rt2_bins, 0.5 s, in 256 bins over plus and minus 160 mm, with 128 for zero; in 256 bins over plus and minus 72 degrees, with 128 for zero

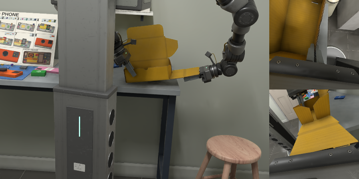R 382 -327 44, -8 93 -36, 100 9 0, 28. L 311 -76 55, 14 -57 -81, -99 -10 -10, 3. Base. Camera -1236 -452 495, 92 22 -31, 25 -97 5

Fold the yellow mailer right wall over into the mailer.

0 126 164 153 136 129 128 191 132 122 121 143 139 128 254 128 128 128
